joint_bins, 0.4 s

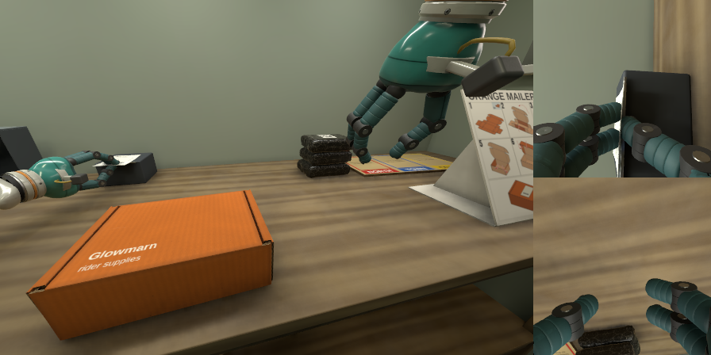R joints 99 73 -80 126 78 -76 -13, 459 -188 991, 36 0 -93, 0 100 0, 37, tips 0 -27 145, 12 26 147, -12 27 147. L joints 38 58 -36 69 45 14 22, 685 408 898, 97 -25 -7, -8 0 -100, 0, tips 0 5 144, 12 -7 146, -12 -7 146. Torso joints 469. Base. Head -2 23. Camera 201 -4 1056, 92 -4 -38, -4 -100 0

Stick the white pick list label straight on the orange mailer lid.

135 96 132 59 166 114 91 75 128 128 128 128 128 128 128 128 128 94 142 180 190 138 73 117 0 128 128 128 128 128 128 128 128 128 128 128 128 128 128 128
